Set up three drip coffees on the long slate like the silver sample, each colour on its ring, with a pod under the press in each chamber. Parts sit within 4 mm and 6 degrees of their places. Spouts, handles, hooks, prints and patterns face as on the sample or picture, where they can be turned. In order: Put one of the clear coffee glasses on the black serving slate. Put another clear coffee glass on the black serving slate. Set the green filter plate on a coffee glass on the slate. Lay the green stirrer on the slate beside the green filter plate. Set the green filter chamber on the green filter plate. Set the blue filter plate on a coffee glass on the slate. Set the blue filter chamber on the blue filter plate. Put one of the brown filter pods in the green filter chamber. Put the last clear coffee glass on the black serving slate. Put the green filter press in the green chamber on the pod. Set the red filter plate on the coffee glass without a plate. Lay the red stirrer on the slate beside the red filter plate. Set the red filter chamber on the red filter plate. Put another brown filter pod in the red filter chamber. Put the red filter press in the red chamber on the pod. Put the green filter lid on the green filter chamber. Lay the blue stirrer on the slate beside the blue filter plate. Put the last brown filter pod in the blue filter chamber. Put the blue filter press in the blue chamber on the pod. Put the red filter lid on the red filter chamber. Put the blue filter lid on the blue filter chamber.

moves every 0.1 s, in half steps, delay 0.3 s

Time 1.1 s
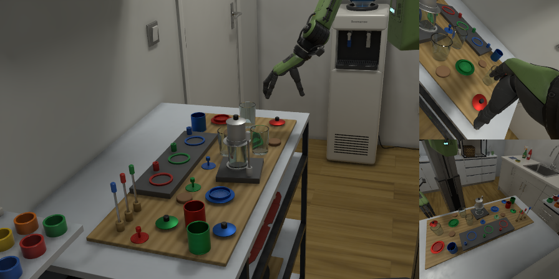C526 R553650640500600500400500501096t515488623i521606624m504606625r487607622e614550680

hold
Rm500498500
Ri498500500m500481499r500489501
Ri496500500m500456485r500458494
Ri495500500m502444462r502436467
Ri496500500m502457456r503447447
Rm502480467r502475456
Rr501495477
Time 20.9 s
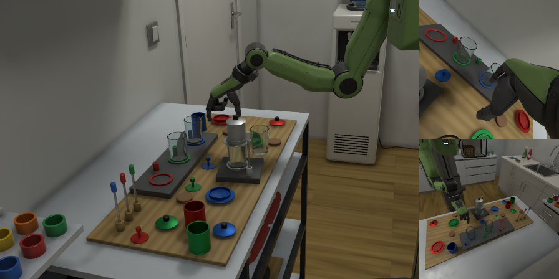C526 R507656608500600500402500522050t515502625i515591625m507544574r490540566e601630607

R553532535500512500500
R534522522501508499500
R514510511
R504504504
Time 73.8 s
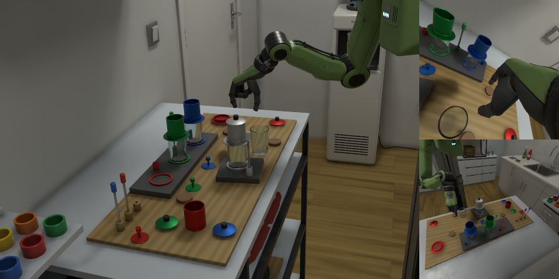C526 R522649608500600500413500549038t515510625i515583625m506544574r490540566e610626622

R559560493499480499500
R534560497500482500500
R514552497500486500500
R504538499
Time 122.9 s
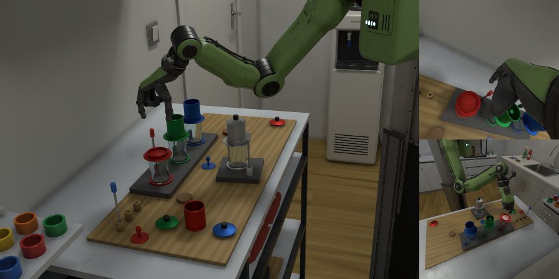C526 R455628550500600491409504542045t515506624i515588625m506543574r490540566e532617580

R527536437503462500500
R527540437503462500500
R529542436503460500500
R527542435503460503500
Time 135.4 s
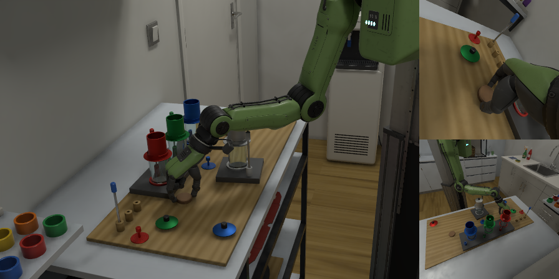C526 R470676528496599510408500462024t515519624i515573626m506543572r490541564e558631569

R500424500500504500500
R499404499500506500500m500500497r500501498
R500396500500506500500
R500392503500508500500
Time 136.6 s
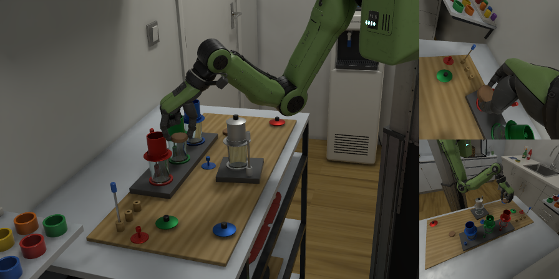C526 R469631537498599510401500484024t515519624i515573626m506543567r490541559e542624573

R436520538500518500500
R457522530500512500500
R476516522501508501500
R490510513
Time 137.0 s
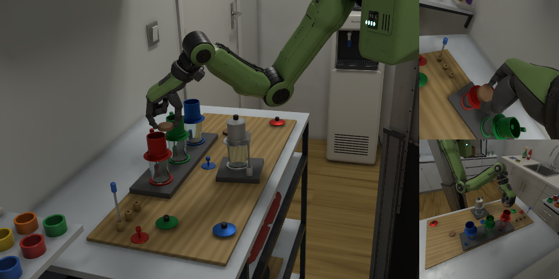C526 R458631546501599510400501501024t515519624i515573626m506543567r490541559e534619577

hold
hold
hold
R501504499
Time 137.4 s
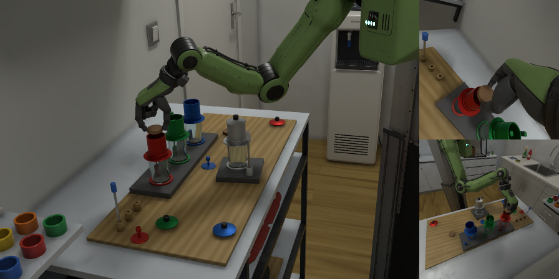C526 R453634550501599511400500506024t515519624i515573626m506543567r490541559e533618578

R503508497
R501512496500498500500
R500510497
R500510500
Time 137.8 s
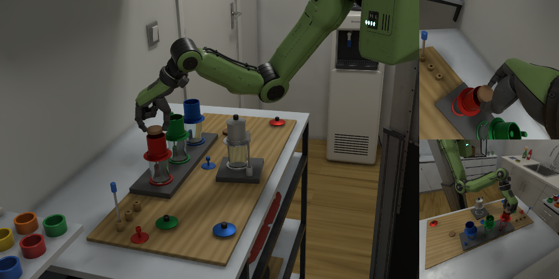C526 R453635549501599511400500505024t515519624i515573626m506543567r490541559e534618578

R500506500t501505499i500495499m500501500
Rt500502500i500498500m500501500
Rt500499500i500501500m500499500
Rt500498500i500502500m500499500
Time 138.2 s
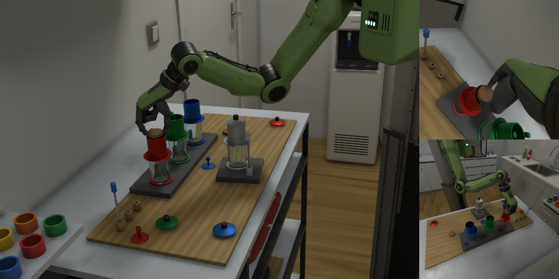C526 R453637549501599511400500505024t515519624i515573626m506543566r490541559e535619578

Rt500497500i500503500
Rt500496500i500504500
Rt500495500i500506500m500500504r500499503
Rm500500505r500499505
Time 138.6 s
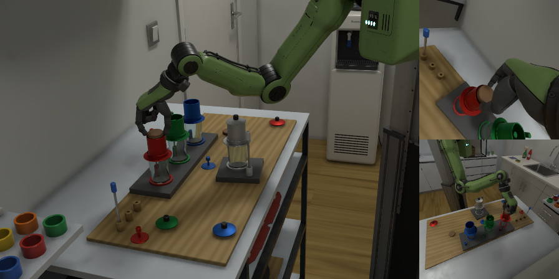C526 R453637549501599511400500505027t515517624i515575626m506543567r490541559e535619578

Rm500500506r500499505
Rm500501504r500500504
hold
R500486500
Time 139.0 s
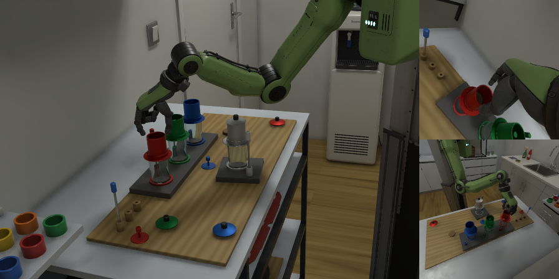C526 R453637549501599511400500505034t515513624i515581626m506543571r490540564e535619578

R501472496t500505500i500496500m500500501
R497458477500494500500t500512500i500488500
R495456456500486500500t500512500
R490466432500474500500t500503500i500496500
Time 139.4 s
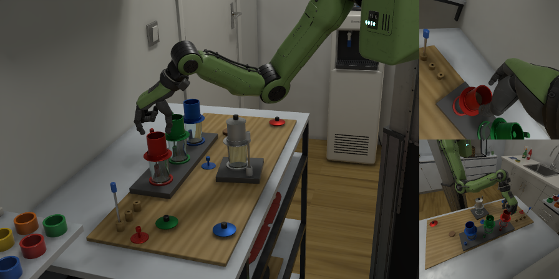C526 R453633549501599511400500505032t515514624i515579626m506544574r490540566e534618578

R490482415500466500500t501506499i501494499m500500497r500500498
R489502405500464500500t500499500i500498500m500500501r500500501
R489520403500464500500t501503499i501494499m500500499r500500499
R489540403500464500500t500501500i499500500m500500502r500500501
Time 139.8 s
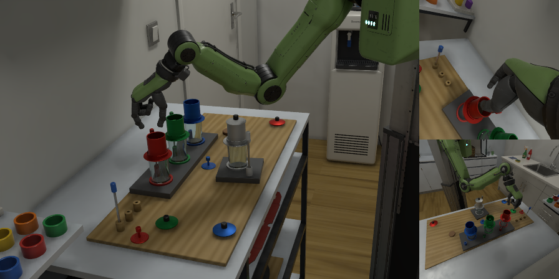C526 R451628537499599511401500489020t515522624i515571626m506544574r490540566e530617568

R490552401499466501500t500502500i500497500m500501500
R490558404499468501500t500504500i500496499m500500498r500500498
R490560404500470500500t500500501i500499500m500500501r500500501
R489560405500472500500i500502500m500500501r500500501
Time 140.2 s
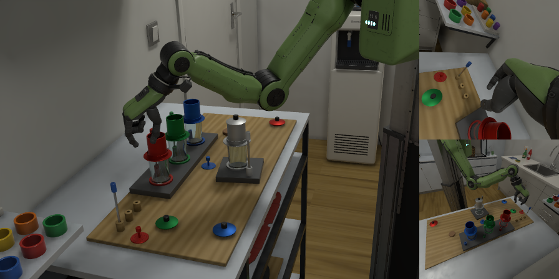C526 R449634517497599510407501464015t515525624i515568625m506543574r490540566e531616554

R490556407499476501500
R492552417499480501500
R493548432499484501500
R495554456499490501500
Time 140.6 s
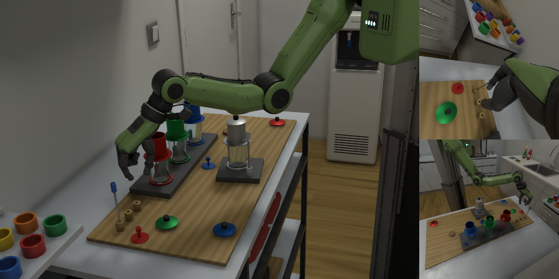C526 R446646498495599509416501446015t515525625i516567625m506544574r490540566e531613543

R498562479
R500558494
R501542499500500500500
R501522499
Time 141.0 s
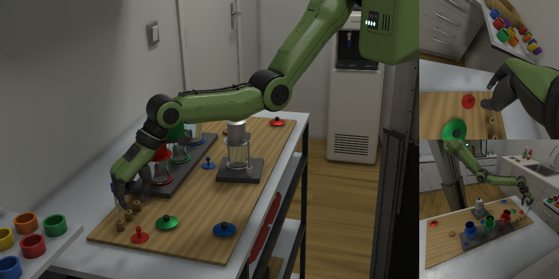C526 R445658488494599509421500439016t515525625i516568625m506544574r490540566e529609537

hold
hold
hold
R499512501
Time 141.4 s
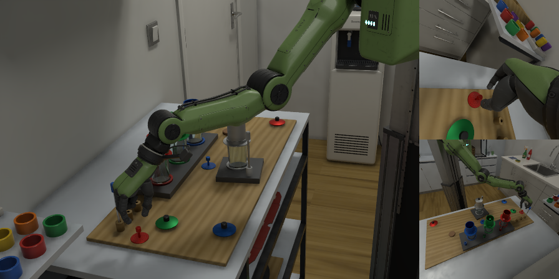C526 R445663488494599508421500439016t515525625i516568625m506544574r490540566e529608537

R499524501t500504499i500497500
R499530501t500506499m500500499r500500499
R499530501t500503500m499500500r500499500
R500526500t500503499i500498499m500500499r500500499
R501520501t500505499i500495499m500500497r500500497
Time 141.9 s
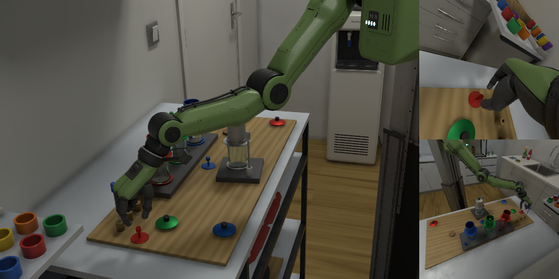C526 R445666488494599509421500439014t515527624i516567625m506544574r490540566e528608537

R500510500t500501500i500499500m500500501r500501500
R500504500t500503499i500496499m500500499r500500499
Rt500496501i499502501m500500502r500500502
Rt500502501i500499501
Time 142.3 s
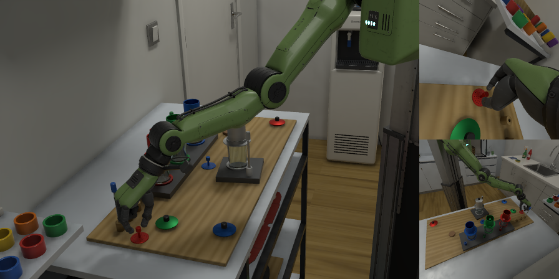C526 R445671488494599509420500439006t515532623i516563625m506544572r490540564e527607536

Ri500499501
Rt500504500i500495500m500500501
Rt500506500i500494500
Rt500506500
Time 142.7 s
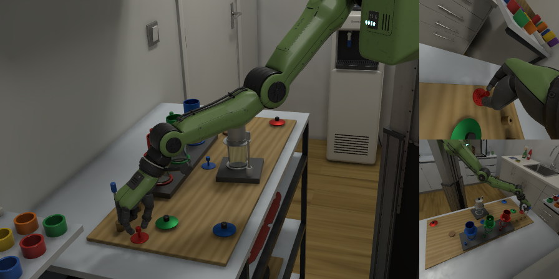C526 R445672488494599509420500439006t515532625i516563626m506544574r490540566e527607536

Rt500501499i500498499
Rt500505498i501494498m500500498r500500499
Rm500500497r500500497
R500498500t501507498i501493498
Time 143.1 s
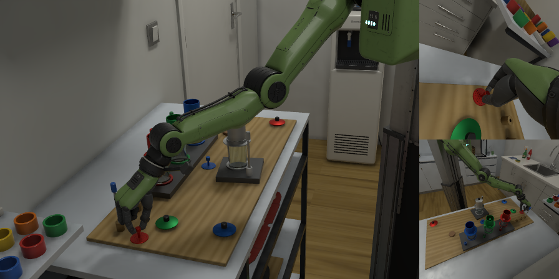C526 R445671488494599509420500439002t515535625i515560626m506544574r490540566e527607536

R500484500i501494498m500500497r500500497
R500464500m500500497r500500497
R500436500m500500497
R500414503
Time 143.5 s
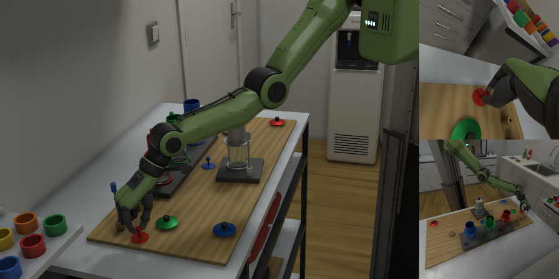C526 R445671488494599509420500439001t515535624i516558626m506544571r490540563e528607536

R503410517500504500500m500500497r500501498
R505420538500508500500
R510430565500516500500
R510432585500522500500
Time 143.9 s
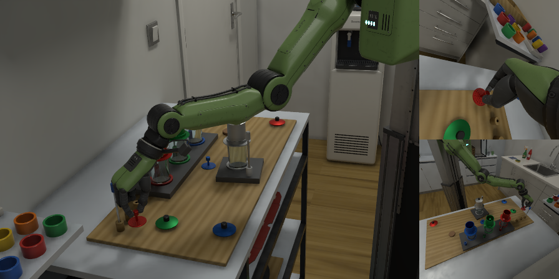C526 R445655489494599508420500440001t515535624i516558625m506544568r490541560e529609538

R510434596501526499500
R511432597501528499500
R511432597500532500500
R513434599500534500500
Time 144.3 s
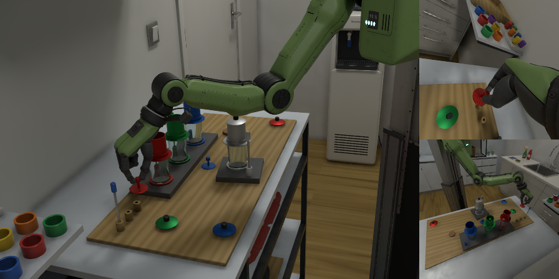C526 R447641505495599509412500452001t515535624i516558625m507544567r490541559e531615547

R510442602501536499500
R512456603501538499500
R510478599501540499500
R510496590500538500500
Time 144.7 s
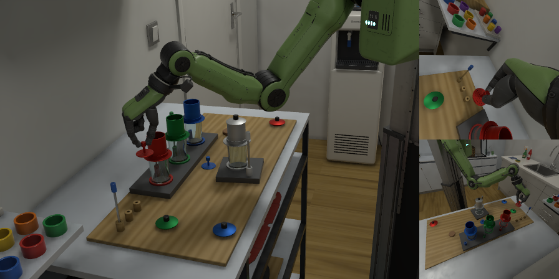C526 R450628525497599510404500473001t515535624i516558625m507544567r490541559e530616559

R508510578500532500500
R507518562501524499500
R504520542501516499500
R503518525501510499500
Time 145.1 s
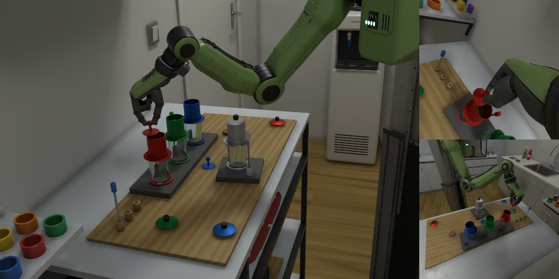C526 R452626543500600510400500499001t515535624i516558625m507544567r490541559e530616572

R502510513
hold
hold
hold
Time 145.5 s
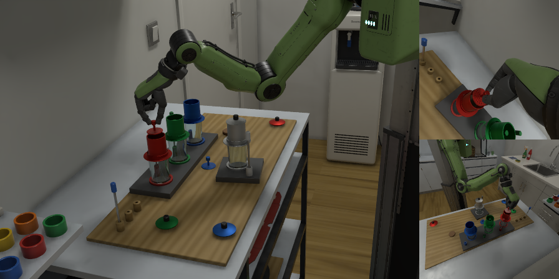C526 R453629550501599511400501507001t515535624i516558625m507544567r490541559e531617577

R500504500
R501510499
R501516499
R501518499499498501500
R500520500
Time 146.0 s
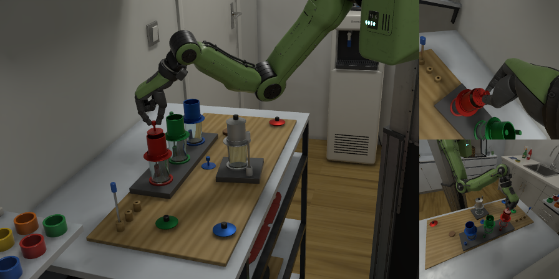C526 R453630550501599511400501507001t515535624i516558625m507544567r490541559e532617578

R500524500500498500500
R501524501500498500500
R501522499
R500516500500498500500
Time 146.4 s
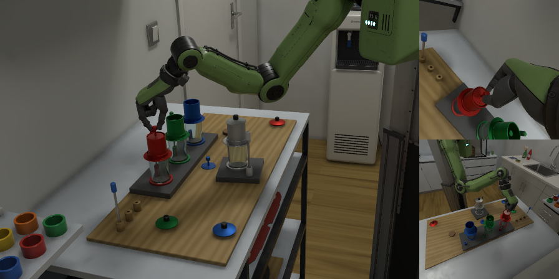C526 R453635550501599510400500506001t515535624i516558625m507544567r490541559e534618578

R500512500t501505499i501496499
Rt500502500i500499500
Rt500499500i500501500
Rt500498500i500502500
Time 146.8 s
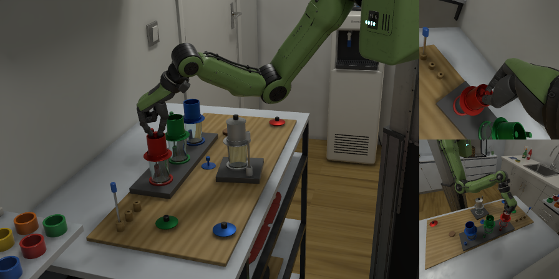C526 R453638550501599510400500505001t515535624i516558625m507544567r490541559e535619579

Rt500496500i500503500
hold
Ri499502500m500500502r500500501
Rr500499504
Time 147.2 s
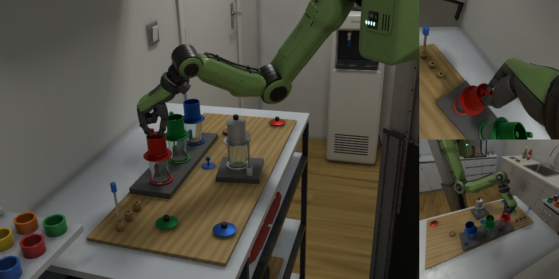C526 R453639550501599510400500505005t515533625i516561626m507544567r490541559e536619579

Rm500500502
Ri500501500m500500502
R500498500m500500502
R501486499
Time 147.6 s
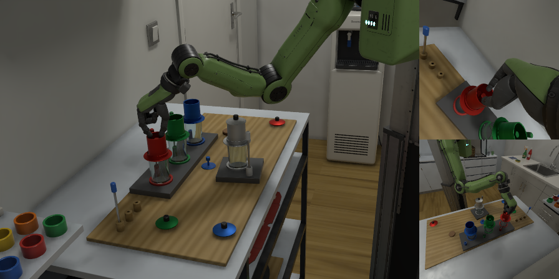C526 R453638550501599510400500505007t515531625i515562626m507544568r490541562e535619579

R501472496t500496500i500504500m500500502
R503460480500494500500t500494500i500506500m500500502r500500501
R506458462500486503500m500500502r500500502
R509464439500476503500m500500502r500500502
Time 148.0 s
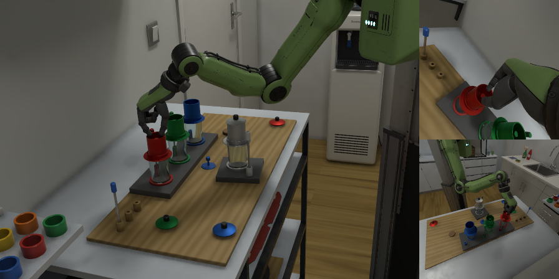C526 R453636549501599511400500505009t515530625i516564626m507544570r490540563e535619578

R513480426500468503500r500500502
R514494416499464504500m500500502
R514510416499464507500
R513534421497466506500
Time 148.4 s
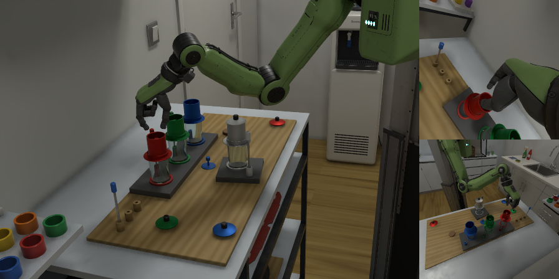C526 R455629539497599510401498490016t515525625i516569626m507544573r490540565e533619571

R514556428499470504500
R513574432499472504500
R512584436497476506500
R513590438496478504500
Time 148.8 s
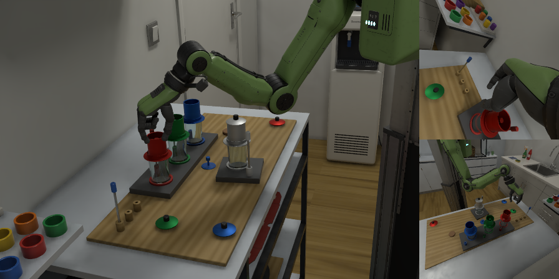C526 R457635523491599508406495466016t515525625i516569626m507544574r490540566e539622561

R512588439497480503500
R512582442497482503500
R509574448497484503500
R508556460499490501500
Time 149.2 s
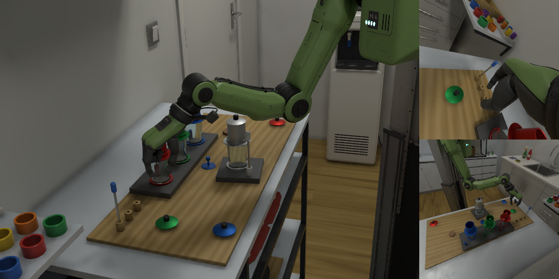C526 R459652510488599505413492451017t515525625i516569626m507544574r490540566e547626555

R505536474499494501500
R503516486499496501500
hold
hold
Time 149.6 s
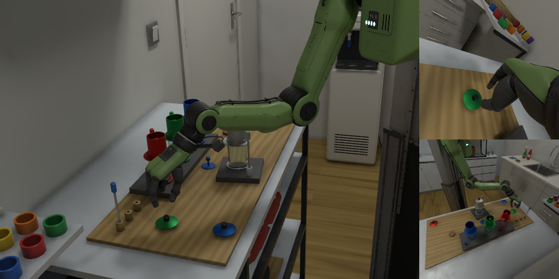C526 R460664502486599503417490445017t515525625i516569626m507544574r490540566e550626551

hold
R500512500
R500524500t500501500i500499500
R500532500t500506499i500494499m500500499r500500499
R499532501t500503500i500497500m499500500r500500501
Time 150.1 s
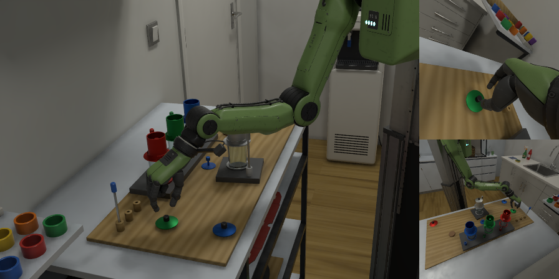C526 R461667501485599503418490444017t515525625i516569626m507544574r490540566e550626550

R500528500t500505499i500496499r500500499
R500520500t500499500i499500500r500500501
hold
hold
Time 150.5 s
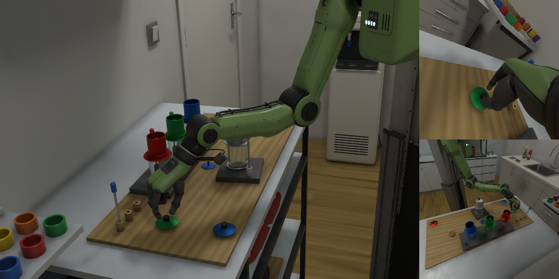C526 R460672501486599503418490444011t515529624i516566625m506544574r490540566e550626550

hold
Rt500504500i501496500
hold
Ri501495500
Rt500504500i500496500
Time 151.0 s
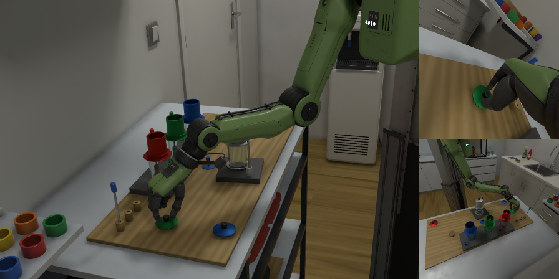C526 R460673501486599503418490444011t515528624i515565625m506544574r490540566e550626550

Rt500504500i500496500
Ri500495500
Rt500501500i500499500
Rt500505498i500495498m500500499r500500498
